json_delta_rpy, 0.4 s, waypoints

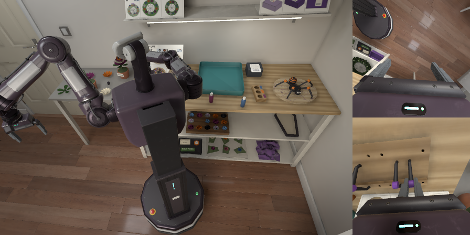R 665 -106 80, 16 -8 -98, 44 90 0, 13. L 192 589 319, 0 0 -100, 0 100 0, 110. Base. Camera -617 67 1031, 65 -18 -74, -34 -94 -7

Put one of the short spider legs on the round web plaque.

{"right": {"position": {"x": -3.4, "y": -10.2, "z": 83.2}, "rotation": {"roll": 0.0, "pitch": 0.2, "yaw": 0.8}, "grip": 0.00}, "left": {"position": {"x": 0.0, "y": 0.1, "z": -0.1}}, "base": {"forward": 0.1, "left": -0.3, "turn_left": 0.0}}
